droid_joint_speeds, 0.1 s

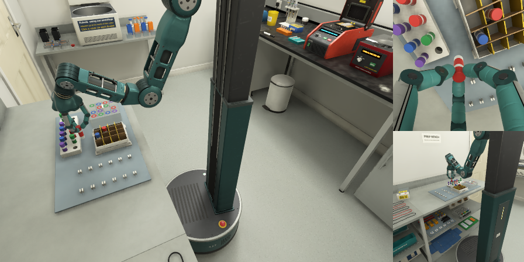R joints -11 20 105 -31 -97 -139, 512 23 141, 0 0 -100, -74 67 0, 13, tips 0 -14 152, 13 8 152, -12 7 152. Torso joints 775. Base. Camera 238 793 705, -19 -73 -65, -97 25 0

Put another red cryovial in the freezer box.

[-0.14, -0.37, 0.50, -0.04, -0.14, -0.05, 1.00, 0.000, 0.000, 0.000, 0.000, 0.000, 0.000, 0.000, 0.000, 0.000, 0.000, 0.000, 0.000, 0.00]
